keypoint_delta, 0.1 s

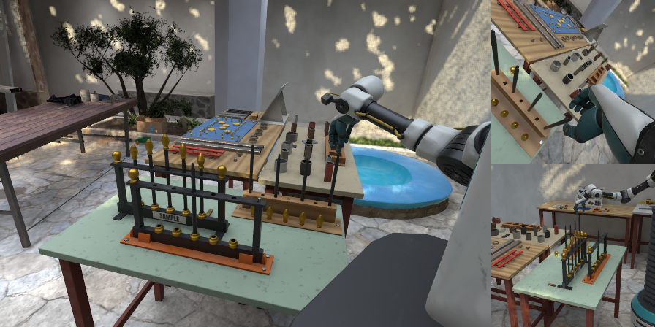R 314 289 895, -1 100 1, -4 -1 100, 33, tips 15 23 124, 21 71 126, 4 71 125, -12 71 122, -27 73 109. Base. Camera 585, 1 38 93, 100 -4 0

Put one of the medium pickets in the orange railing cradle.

R514515505499500496501500505t500500500m500501500r500500500l500500500 B500500500
